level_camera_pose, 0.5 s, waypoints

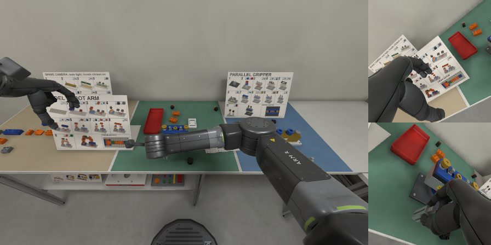R -90 534 340, 0 100 0, 9 0 100, 5, tips 17 33 124, 16 61 125, 7 44 66, -9 41 57, -21 40 52. L -356 258 292, 0 100 0, 0 0 -100, 76, tips 15 -1 124, 24 -92 125, 6 -92 125, -10 -40 66, -22 -39 59. Base. Head 0 45. Camera 1472, 0 71 71, 100 0 0
R478633335500600500509500600005t500500500i500500500m500500500r500500500l500500500 L411564323500600500500500400076t500500500i500500500m500500500r500500500l500500500 B500500500 E500500

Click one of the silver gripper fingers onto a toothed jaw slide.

R480610350501600500499500600000t503526489i504473488m500501497r499503498l500502498 Lt500501500i500499500r500500499
